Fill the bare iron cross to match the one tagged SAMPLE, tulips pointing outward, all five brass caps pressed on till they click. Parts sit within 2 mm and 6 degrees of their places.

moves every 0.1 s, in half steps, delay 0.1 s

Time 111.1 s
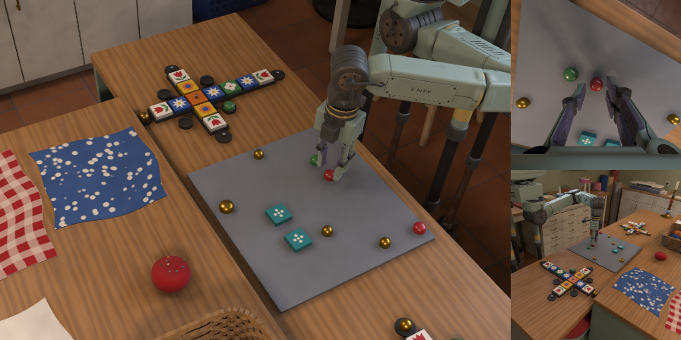C546 R550747497500600500582500442034e640698502

R501516499
R500510500
hold
hold
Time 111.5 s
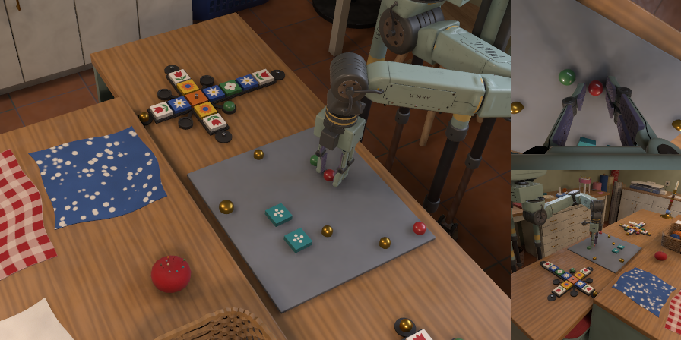C546 R550751497500600500582500442034e640700502

R500500500500500500466
hold
hold
hold
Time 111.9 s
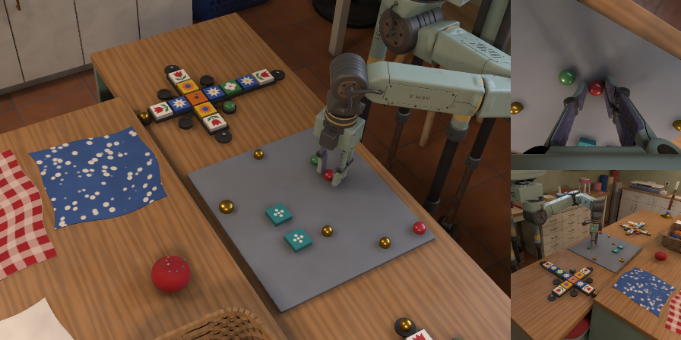C546 R550751497500600500582500442028e640700502

hold
hold
hold
hold
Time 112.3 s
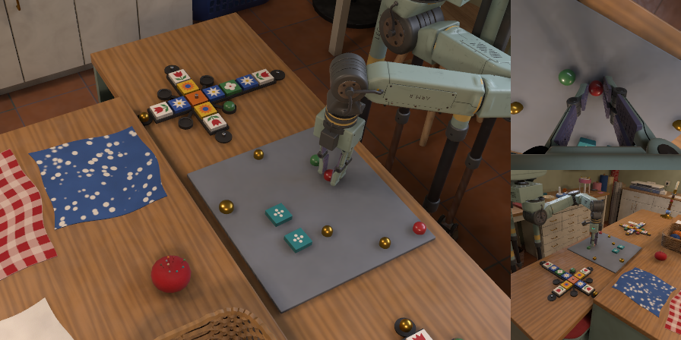C546 R550751497500600500582500442024e640700502

hold
hold
R499480501
R493460504
R463456518
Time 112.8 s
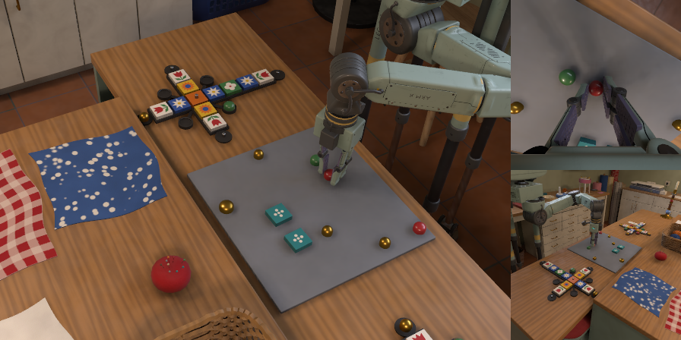C546 R550750497500600500582500442024e640699502

R429466533500502500500
R409478543500504500500
R403488546500504500500
R405494547500504500500
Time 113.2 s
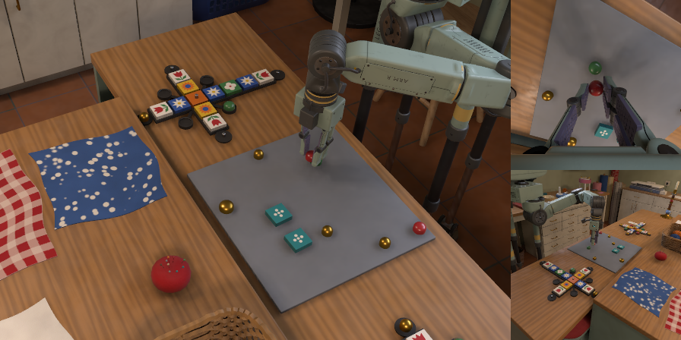C546 R537742503500600500581500441024e626693498

R402496547499504501500
R403498546500504503500
R402500547500504503500
R402502547
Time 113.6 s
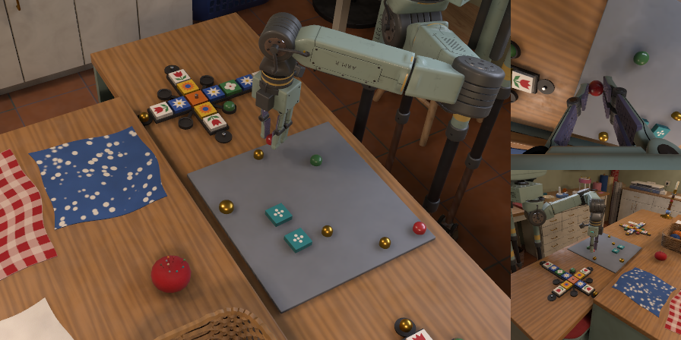C546 R517741513501600500579499439024e604690494

R403502546500504500500
R403502546
R402504547500504503500
R406508546500504503500
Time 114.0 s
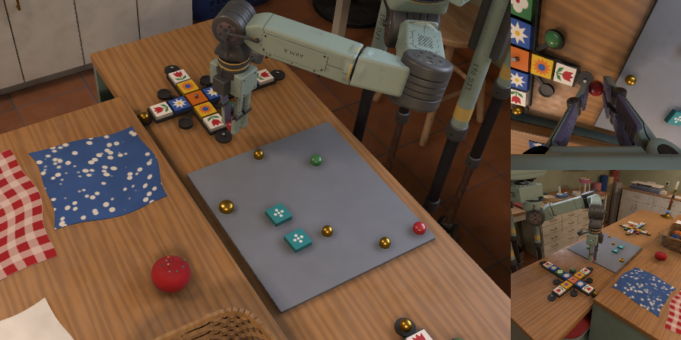C546 R495741523501600500578499437024e580688496

R415510541500504503500
R428516534
R441520528499502501500
R464524517
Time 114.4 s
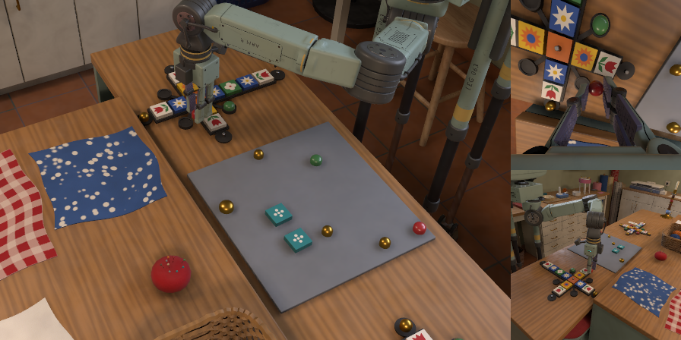C546 R477744532500600500576500435024e561690502

R483524508
R496516501
hold
hold
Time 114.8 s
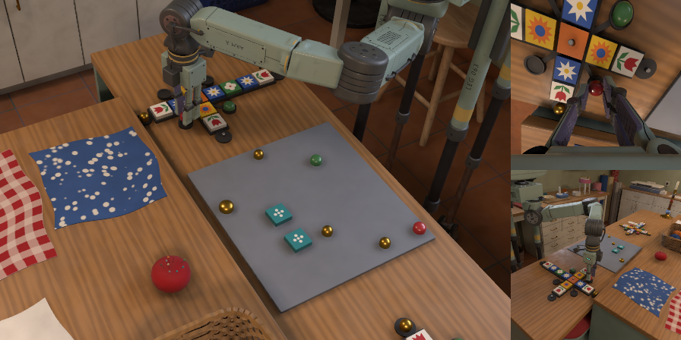C546 R471748535500600500576500435024e556692504

hold
R499506499
R499512499501500501500
R500516500
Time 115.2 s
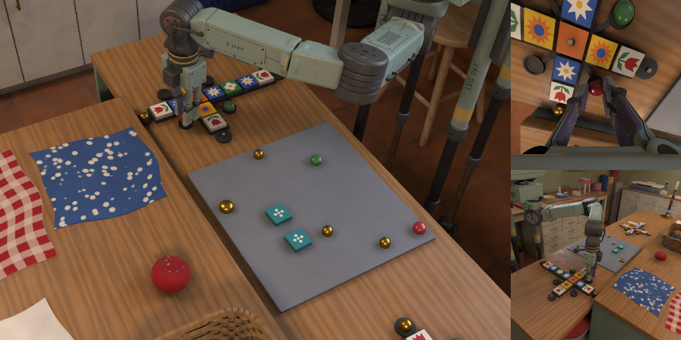C546 R471749535500600500576500435024e556692504

R501514499
R500510500
R500504500500500500510
hold
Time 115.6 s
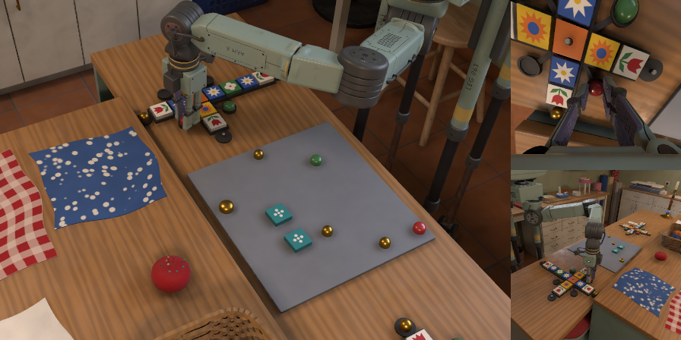C546 R471752535499600500576501435024e556694503

hold
hold
hold
hold
R501480499
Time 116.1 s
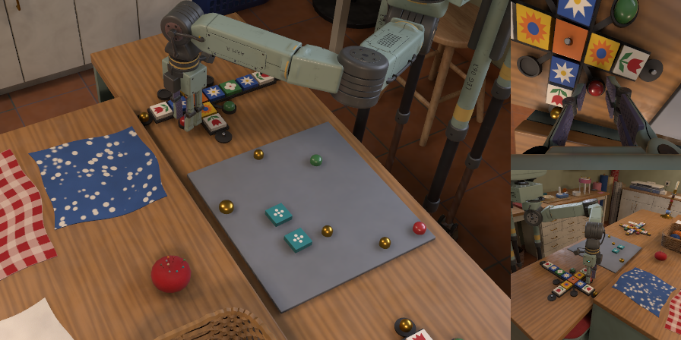C546 R471752535499600500576501435034e556694503

R512462495500502500500
R542460483500504500500
R575472472500506500500
R593482465500508500500e592484469
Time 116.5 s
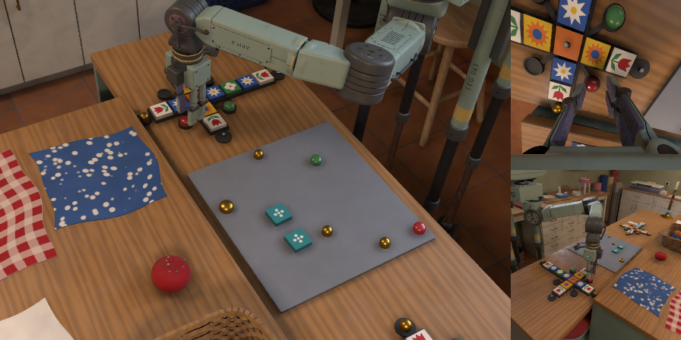C546 R475746533499600500575500433034e560691502

R599490463501508499500
R602494460500508497500
R601496461500508497500
R602500463500510497500
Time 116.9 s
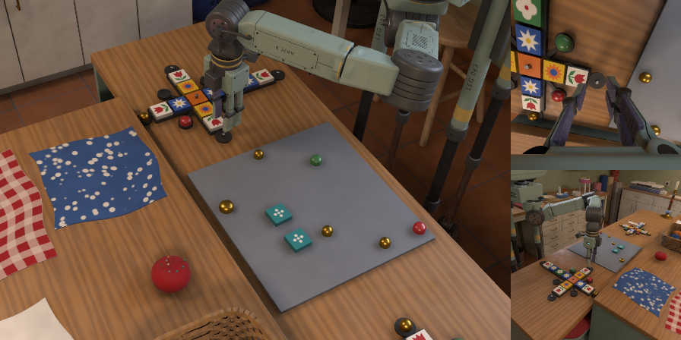C546 R496743525499600500571501429034e582689496

R602502463501510499500
R602502460501508499500
R599502463500508497500
R595504464500508497500
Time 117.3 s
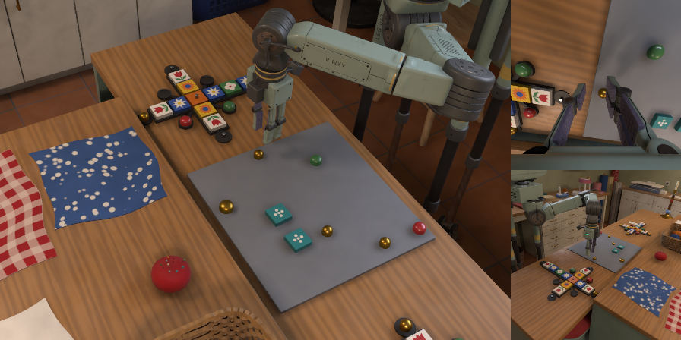C546 R518743517499600500566501425034e605692494

R590506465501508499500
R580508469501506499500
R563510477499506499500
R540514485
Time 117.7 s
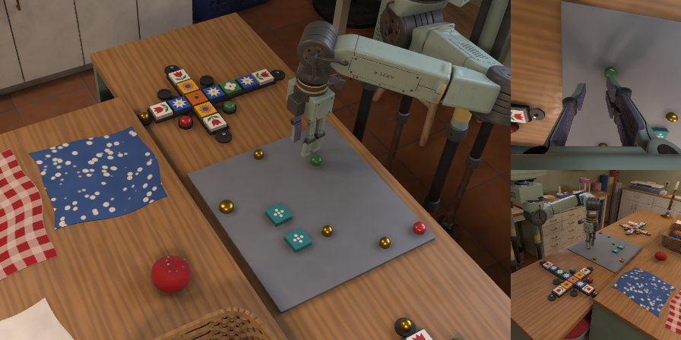C546 R538744510499600500562501421034e626697497

R524516491
R510512496
R501504499
hold
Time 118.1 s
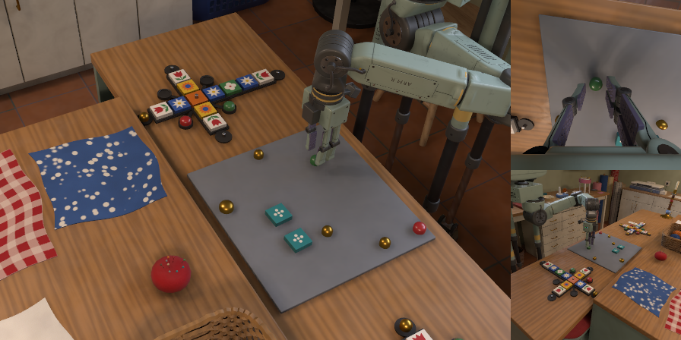C546 R544747508500600500560500420034e633699499

hold
R500510500
R500522500
R499522501
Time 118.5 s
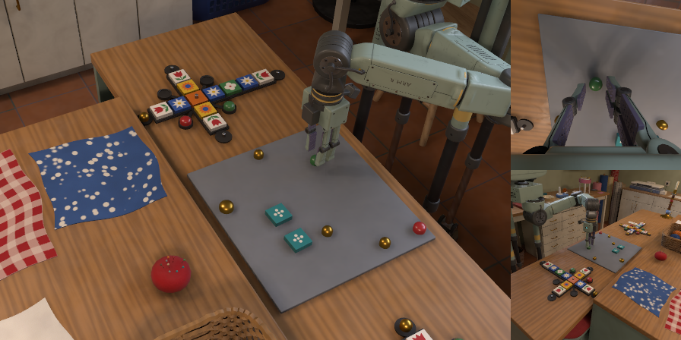C546 R544747508500600500560500420034e632700499

R500516500e501498501
R500508500e501496501
R500504500
hold
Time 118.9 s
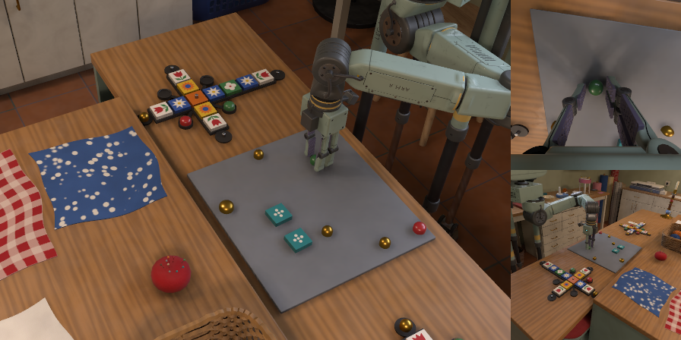C546 R544751508500600500560500420034e633700499

hold
R500500500500500500466
hold
hold
